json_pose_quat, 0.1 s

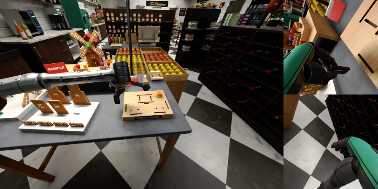R 278 -487 294, 1 0 -100, 78 -62 1, 96, tips 15 -12 123, 21 106 124, 4 106 125, -13 107 122, -28 104 102. L 555 92 123, 3 40 -92, -100 5 -1, 2, tips 15 -39 125, 24 -56 126, 6 -56 125, -10 -43 56, -22 -42 51. Base. Head -4 30. Camera 164 -7 448, 77 -7 -63, -8 -100 1
{"right": {"position": [0.278, -0.487, 0.294], "rotation": [0.003, 0.901, 0.434, 0.002], "gripper": 0.096, "thumb": [0.015, -0.012, 0.123], "index": [0.021, 0.106, 0.124], "middle": [0.004, 0.106, 0.125], "ring": [-0.013, 0.107, 0.122], "little": [-0.028, 0.104, 0.102]}, "left": {"position": [0.555, 0.092, 0.123], "rotation": [0.153, -0.675, 0.708, 0.138], "gripper": 0.002, "thumb": [0.015, -0.039, 0.125], "index": [0.024, -0.056, 0.126], "middle": [0.006, -0.056, 0.125], "ring": [-0.010, -0.043, 0.056], "little": [-0.022, -0.042, 0.051]}, "base": [0.000, 0.000, 0.000], "head": [-0.078, 0.517]}

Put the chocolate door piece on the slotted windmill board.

{"right": {"position": [0.278, -0.487, 0.293]}, "left": {"position": [0.562, 0.026, 0.122], "rotation": [0.157, -0.686, 0.698, 0.133], "gripper": 0.000, "thumb": [0.016, -0.054, 0.119], "index": [0.022, -0.049, 0.123], "middle": [0.006, -0.049, 0.122], "ring": [-0.010, -0.043, 0.055], "little": [-0.021, -0.041, 0.052]}}
